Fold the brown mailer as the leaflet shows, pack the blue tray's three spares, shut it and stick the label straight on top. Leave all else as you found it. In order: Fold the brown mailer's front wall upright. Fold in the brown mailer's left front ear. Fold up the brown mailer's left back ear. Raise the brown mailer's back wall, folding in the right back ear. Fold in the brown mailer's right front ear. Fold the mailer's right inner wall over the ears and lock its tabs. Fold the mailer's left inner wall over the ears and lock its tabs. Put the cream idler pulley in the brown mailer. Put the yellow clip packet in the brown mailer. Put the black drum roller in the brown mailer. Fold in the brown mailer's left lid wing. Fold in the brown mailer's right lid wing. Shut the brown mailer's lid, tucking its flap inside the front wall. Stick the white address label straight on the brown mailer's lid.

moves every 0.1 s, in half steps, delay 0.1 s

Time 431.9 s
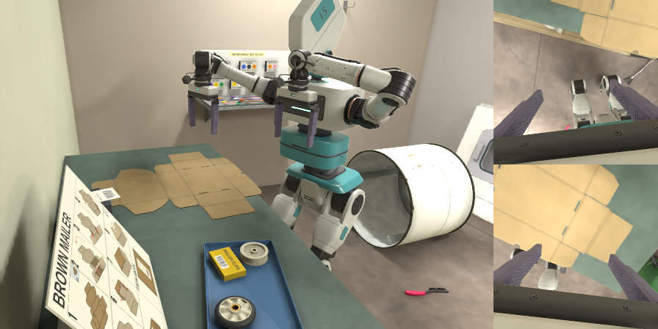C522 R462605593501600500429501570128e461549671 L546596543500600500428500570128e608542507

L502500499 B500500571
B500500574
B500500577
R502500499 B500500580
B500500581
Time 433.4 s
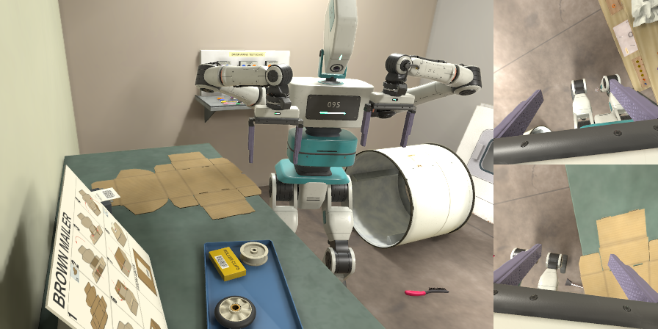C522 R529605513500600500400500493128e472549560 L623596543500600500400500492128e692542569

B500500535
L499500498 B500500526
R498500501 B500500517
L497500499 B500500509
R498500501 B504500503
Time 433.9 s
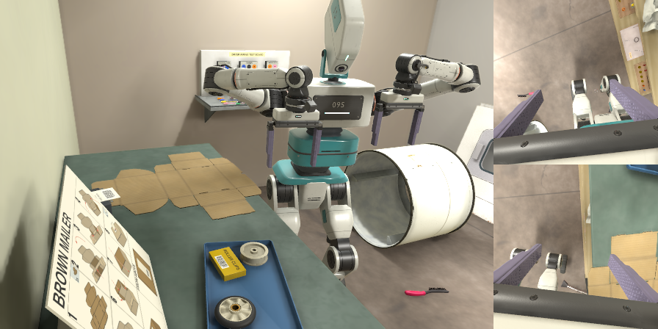C522 R539605508500600500401500484128e478549551 L630596546500600500401500483128e697542578

B516500500
B532500499
B544500499
B550500500
B548500500
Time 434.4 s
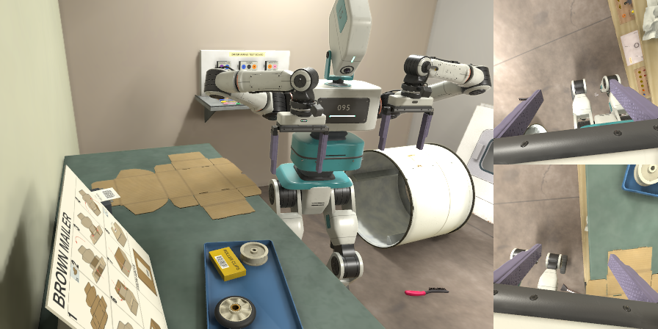C522 R542605493501600500401501484128e480549539 L633596531500600500401500483128e699542566

B538500500
B523500500
B508500499
B500500495
B499500488
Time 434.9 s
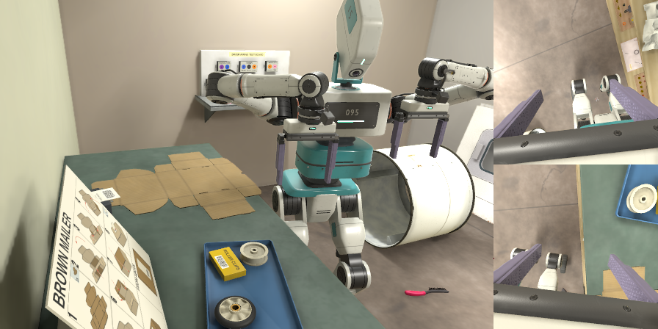C522 R544605479500600501401501484128e483549522 L635596517500600500401500483128e702542549

B500500479
B502500471
R498500501 B503500464
B503500458
R498500501 L497500499 B504500451
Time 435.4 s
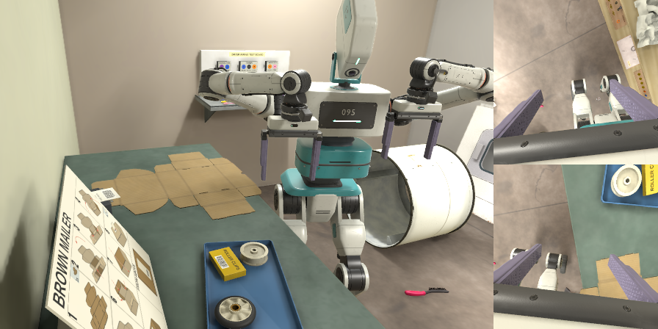C522 R530605485501600500400501496128e475549535 L625596511500600500400500495128e695542535

B504500445
B504500439
B505500434
R498500501 L500500500 B505499430
B505499426
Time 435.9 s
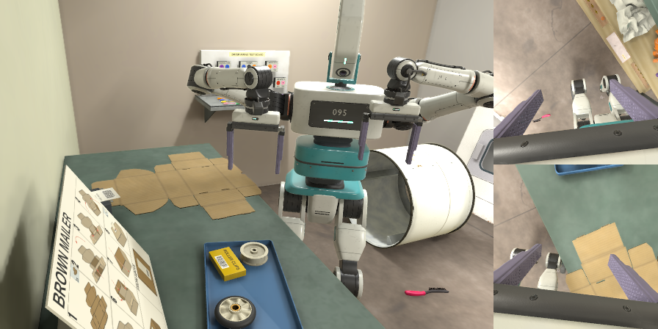C522 R504605500501600500402501520128e463549562 L603596503500600500402500519128e676542509

B505500423
B505500421
B505500420
B506499419
B506499419
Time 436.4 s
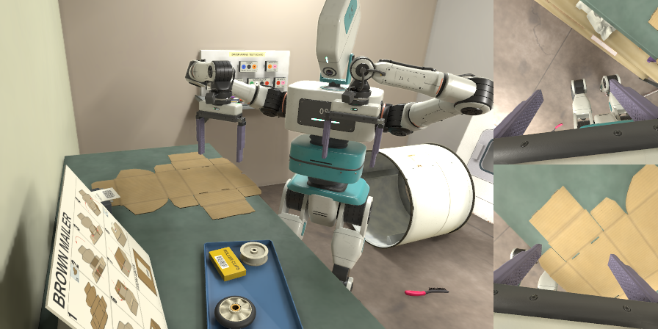C522 R479605528501600500413501549128e457549599 L573596500500600500412500548128e645542483

B505500420
B505500422
B505500424
B505499427
B505499431
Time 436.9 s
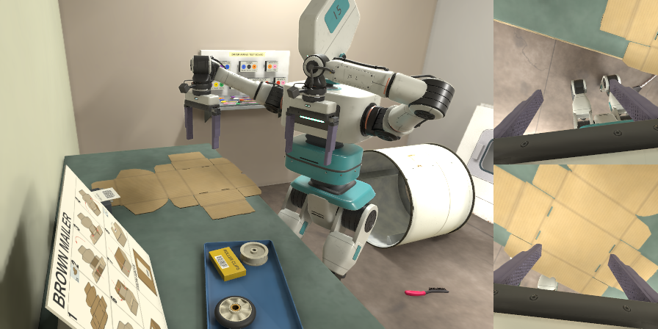C522 R463605561501600499431501573128e464549636 L545596507500600500431500572128e608542469

B504500435
B504500440
B504500447
R499500498 B503500453
B502500459
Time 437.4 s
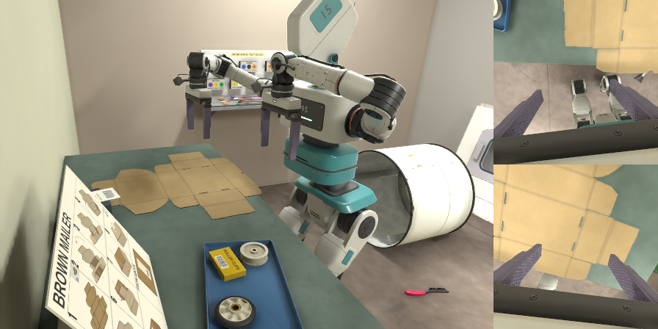C522 R458605586500600499448501585128e473549656 L527596516500600500447500585128e584542466

B502500466
L502500499 B502500474
B502500482
R501500497 B501500489
hold
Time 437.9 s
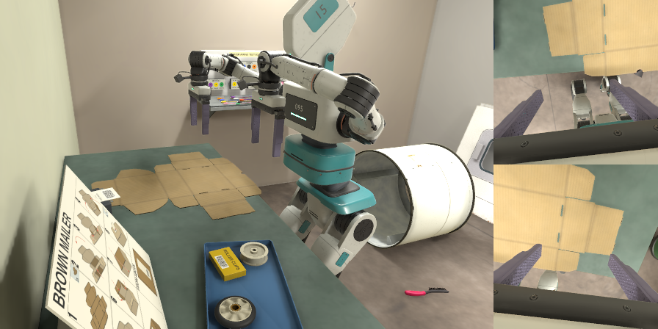C522 R457605598500600499457501590128e481549669 L519596522500600500456500590128e568542466

hold
hold
R500494500e500494500 L500494500e500494500
R500478500e500478500 L500478500e500478500
R500462500e500464500 L500462500e500462500
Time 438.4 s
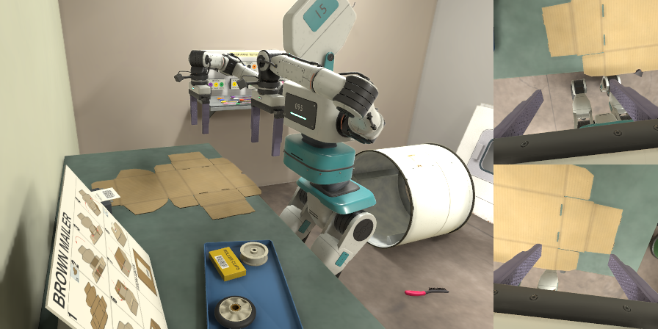C522 R457602599500600500457501590128e481547669 L519594522500600500456500590128e568540466

R500454500e500456500 L500454500e498456501
R501452502e501456502 L498452501e498456501
R501456502e501458502 L498456501e498458501
R500468500e501462502 L500468500e500462500
R500486500 L500486500e499480498
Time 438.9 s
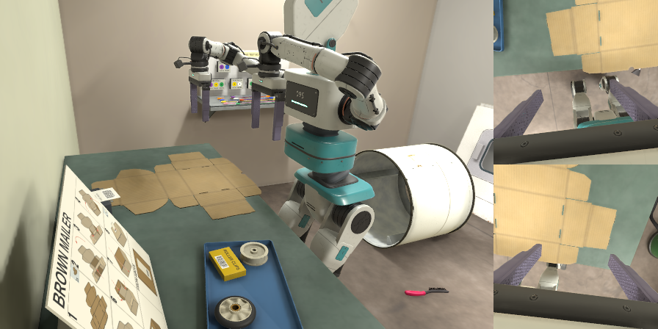C522 R457591599500600499457501590128e481537669 L518582522500600500456500590128e567530467

Le500494500
hold
hold
hold
R492530472501500497460 L493528535499500503460
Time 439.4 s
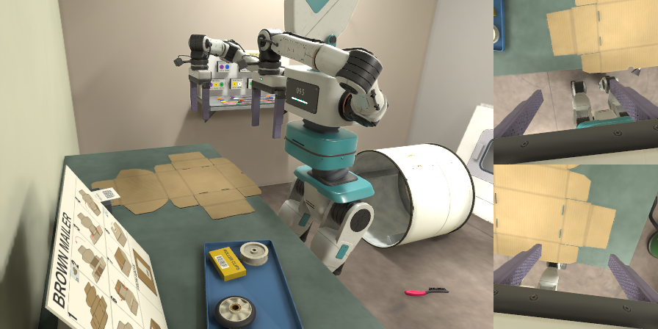C522 R457590599500600500457501590128e481534669 L518582522500600500456500590128e567527466

R486562445503500493460 L486558569497500507460
R484574438505500492460 L483570580497502507460
R485572437503502493500 L484568582497502507500
R485570437501502495466 L487566583497500507500
R484570438501500495500 L484566582500500507460
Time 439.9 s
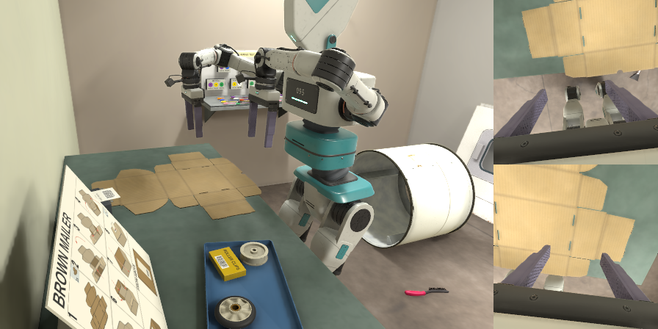C522 R454607584507600503458500591088e475538655 L515597540495600496457501590100e554528475

R484572438501500495500e482526427 L481566581500502507467e440506564
R487574440501500495500 L483566580500502507500
R489576446502500496500 L484564582498500508500
R490580457501500497500 L484566582498500508500
R495574475 L483568577498500508500
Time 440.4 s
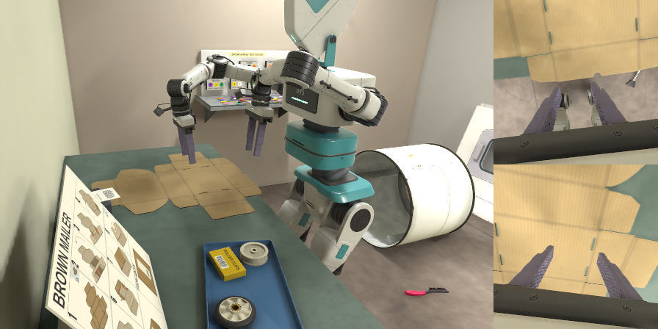C522 R450630567513599506458500591084e470550631 L509618565488599493458501591057e534532499

R498562492 L486572574498502508500
R500544500 L489582556500502507500e468534568
R501530502 L492586533499500505500e477536551
R503522501 L495554515500500504500
R504528502 L497518502
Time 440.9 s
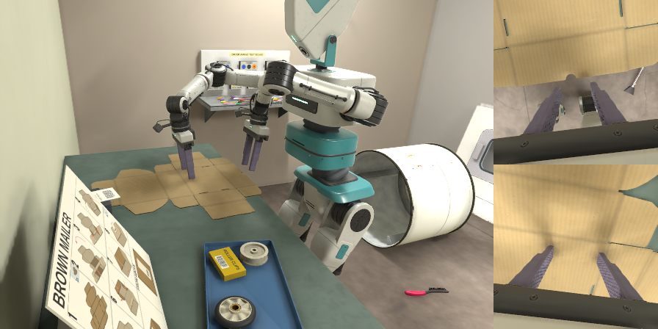C522 R450639566512599505458500591084e469555630 L507637578483598491458501591057e526539515

R504530502
hold
R503530501502500496500
R504530502
hold
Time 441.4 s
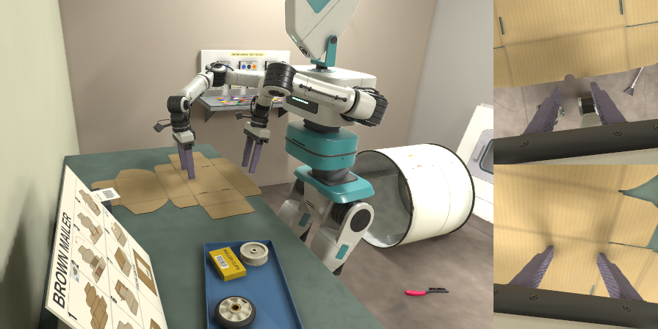C522 R450639566511599505458500591084e469555630 L507638578482598492458500591057e525540515

hold
L495500499
L492502498
hold
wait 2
L493530497498500501500
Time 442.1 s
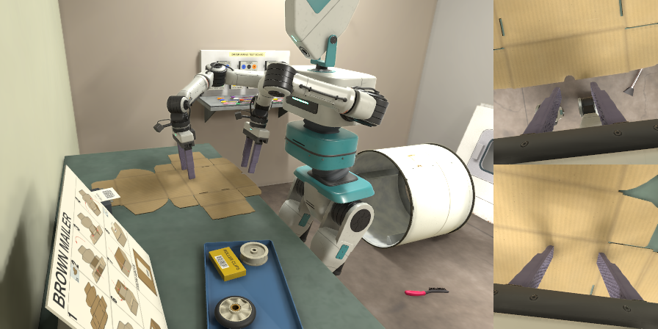C522 R450639566511599505458500591084e469555630 L506638578482598492458500591057e525541515

L488556496498500504500
L481542492496500509500
L475512489496500512500
L478484490496500512500
L481464492496500512500
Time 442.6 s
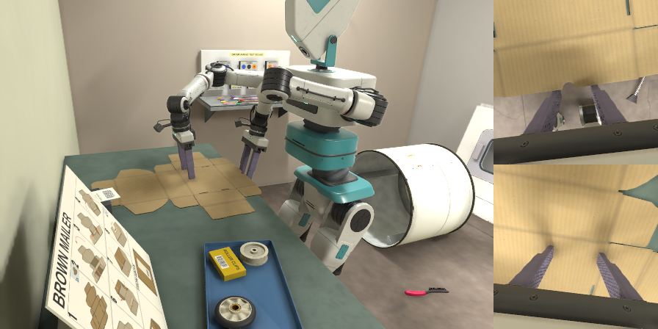C522 R450639566511599505458500591084e469555630 L503645576476596489458500591057e524543518

L476448487496500512500e512458500
L469440479496500512500
L462438464
L461442446500498500500
L457456432501498495500
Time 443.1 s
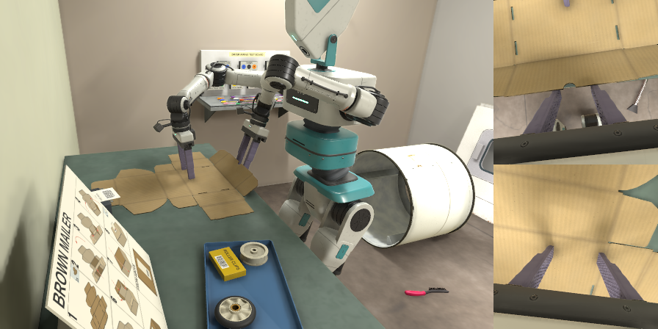C522 R450639566511599504459500591083e469555630 L498631571468594486459500591057e528533512

L450472425502498492500
L444490426502498492500
L440508431503498493500e513516452
L435532441503500493500e502530468
L435552453504500491500e491544485
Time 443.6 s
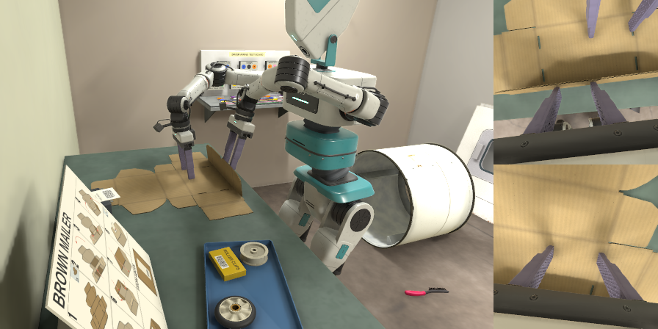C522 R450639566511599505459500591083e469555630 L487626555475596488458500591057e532535499

L454552469502498492500
L472540480501498495500
L477538481
L480534482499496498500
hold
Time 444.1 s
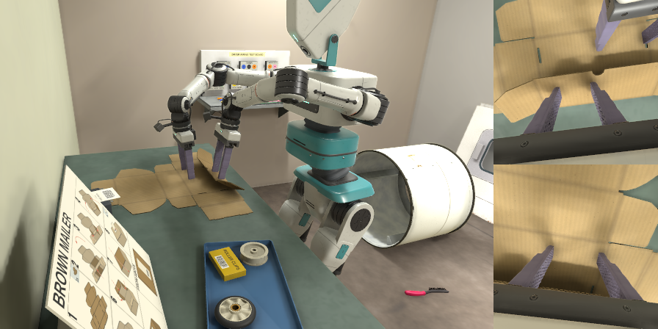C522 R450639566510599504459500591083e469555630 L479633550481598492460500591057e531542496

hold
hold
hold
hold
hold
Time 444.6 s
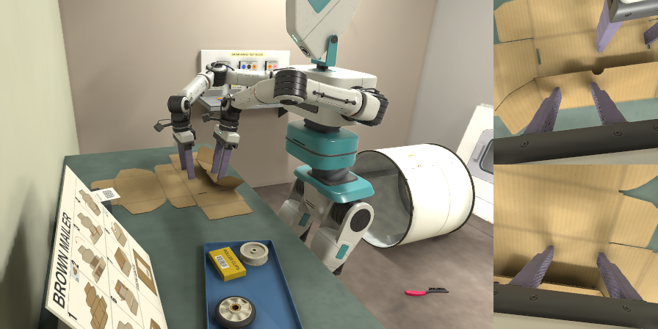C522 R450639566510599504459500591083e469555630 L479634550481598492459500591057e531543497

hold
hold
hold
hold
hold
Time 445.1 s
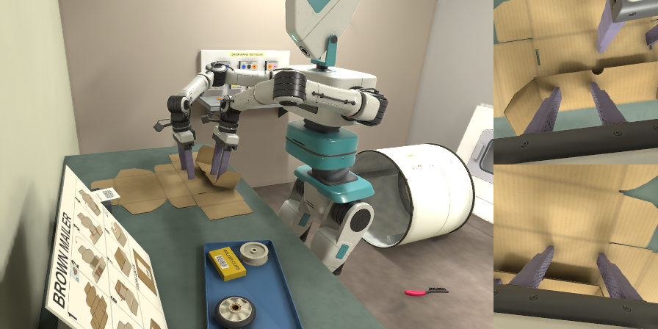C522 R450639566510599504459500591083e469555630 L478635549481598492459499591056e531543497

hold
L524480490498498501460
L559452490498498501460
L584450492501500497460
L589464484502500496460e542460456
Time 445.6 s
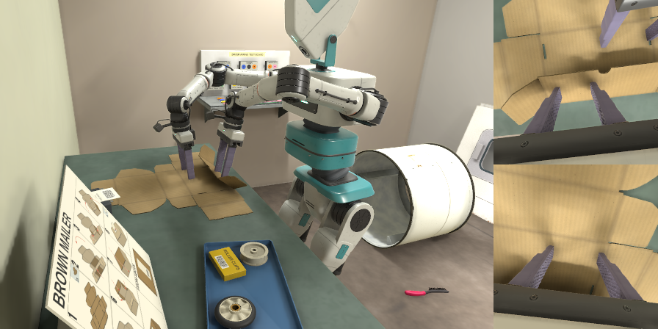C522 R450639566511599505459500591083e469555630 L485630548480598492459499591046e534539493

L591490469505500497475e549476442
L589514454507500496500e556496429
L568530434509500495500e564514420
L539536421510500497500e570526418
L491524431511500498500e556528438
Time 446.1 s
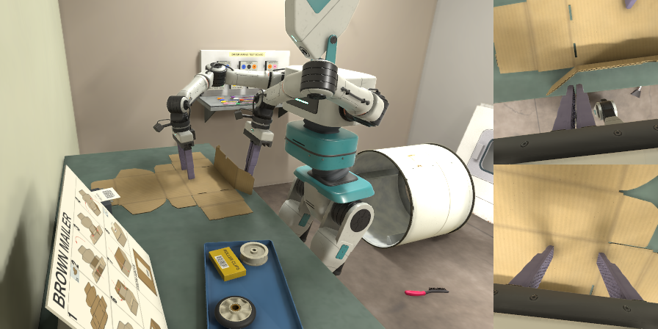C522 R450639566511599505459500591083e469555630 L509629536482598498459494591000e553537471

L444508450513502499500e534526463
L419496474518502494500
L414492493520502490500
L419496520520502486500
L428500543515502482500
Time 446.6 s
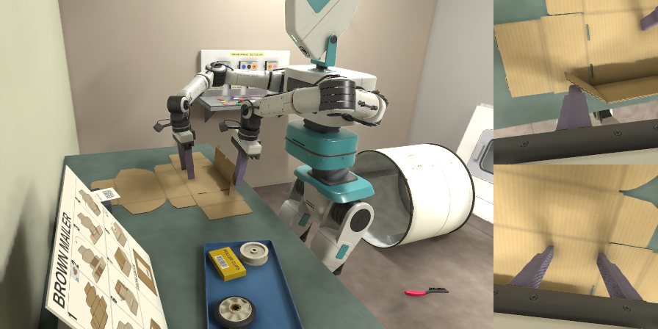C522 R450639566511599505459500591083e469555630 L495630527486598512460483590000e555543467

L447506560507502477500
L468514568500502477500
L495522573493502481500e439506576
L518526569491500485500e454496567
L515518540492500491500e476502538
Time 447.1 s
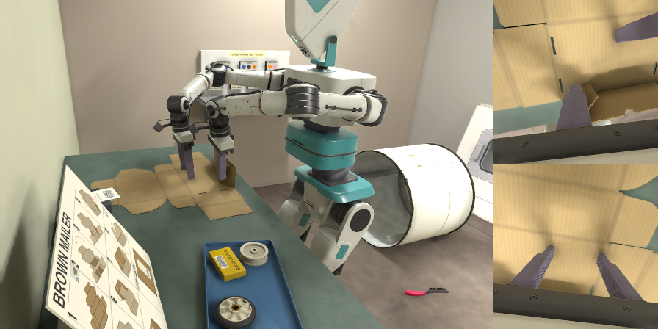C522 R450639566511599505459500591083e469555630 L485632543507598517458487590000e536549484

L504508511e493502511
hold
L501502495503500501500
L486502462507500508500
L476502426512498516500
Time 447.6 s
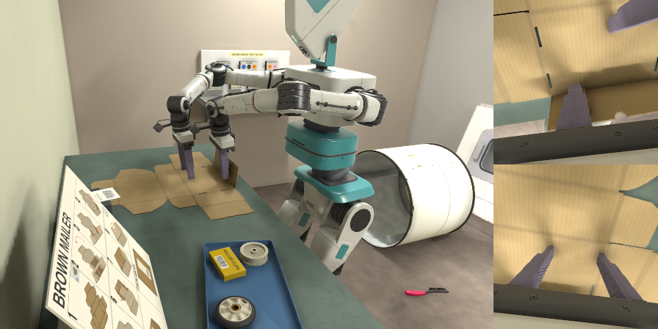C522 R450639566511599505459500591083e469555630 L486634547509599515458490590000e535549486

L493504411508498525500
R505530504502500499500 L511506417499498526500
R503530505498500508500 L483504424494498513500e536488467
R503532505493500516500 L439504429491500501540
R503532505491500520500e500490531 L412500438489500493540
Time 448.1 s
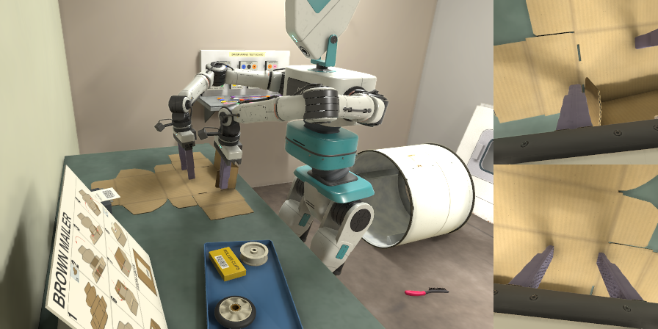C522 R450640566505600502459500591083e469554635 L482634525491598516459482589000e546549473

R500532504492500521500 L407500446489500493540
R500532504492500521500 L411510456490500494540
R500534504491500520500 L423520465491500496540
R500534504496500512500 L453516479493500497540
L481508495497498499522
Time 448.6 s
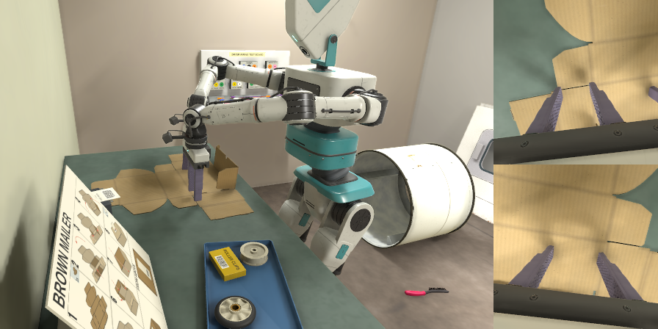C522 R450639566485599493458500591083e470549641 L462636513496600508459491591062e534554486

hold
L497504499500500500500
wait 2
L496504500
hold
L493512500
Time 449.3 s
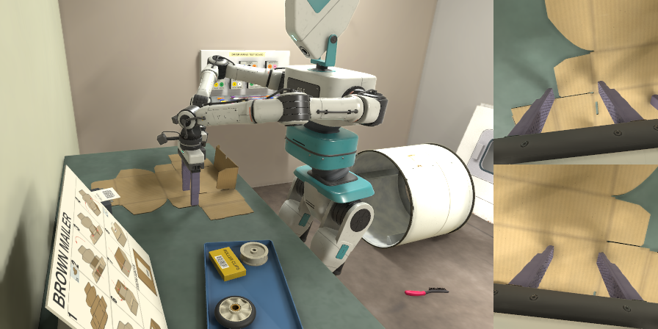C522 R450639566483598492458500591083e470549642 L460636512497600507458492591084e533555488

L488524500500502500500
L486526504500504500500
L488514507
L488506512
L489506516
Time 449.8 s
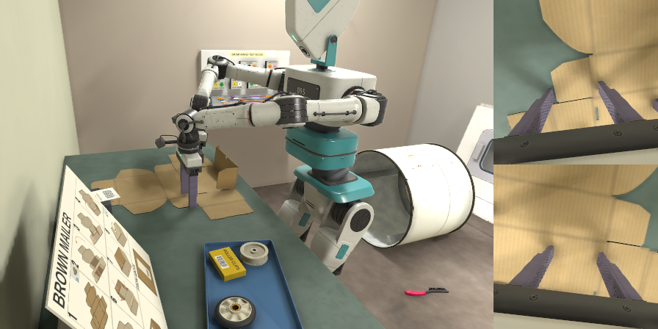C522 R450639566483598492458500591083e470549642 L458639513497600507460493591085e531558491

L490506515
L490504515
L490500515
L490496515504502500500
L490488515506502499500
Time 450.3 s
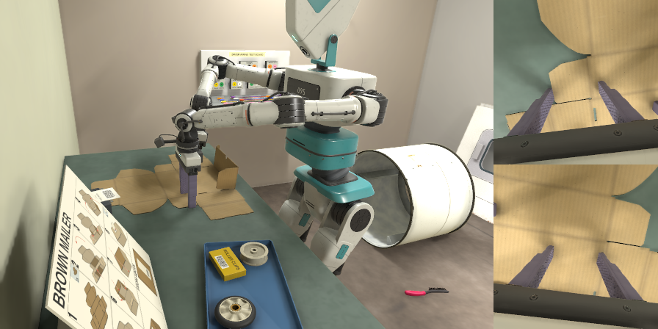C522 R450639566483598492458500591083e470549642 L458639513497600505459494591086e530558492

L491482517506502499500
L491478520507500496500
L490474522509500495500
L488472526509502495500
L485470533508502493500
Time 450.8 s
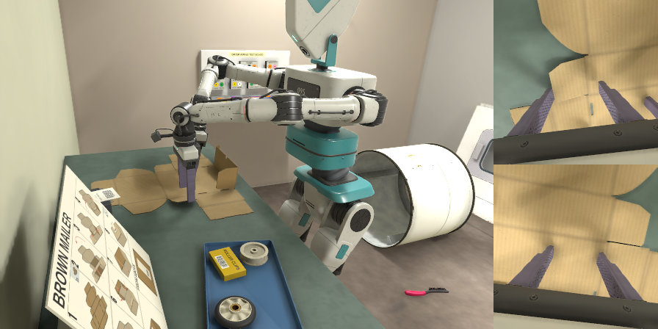C522 R450639566483598492459500591083e470549642 L457633514502600507459494591086e528557497

L489478521
L501496495505502501500e511484479
L510526473502502508500e526490442
R500536504 L511560468498500513500e528510434
R499536503 L502558485e516518465
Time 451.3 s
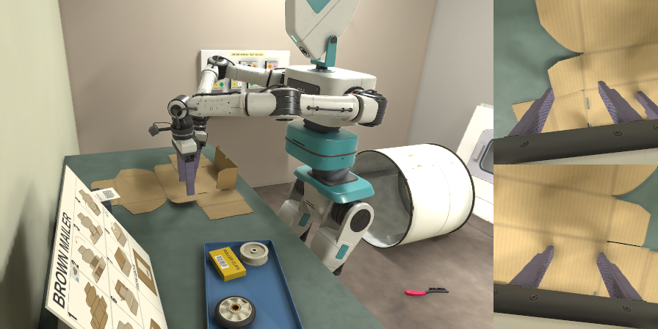C522 R450639566483598492459500591083e470549642 L458630514502600508460493591084e529555495

L492522507501500497500e496510512
L485486521504500491500
L485470525506500490500
L482466532506500490460
L478470541507502491460
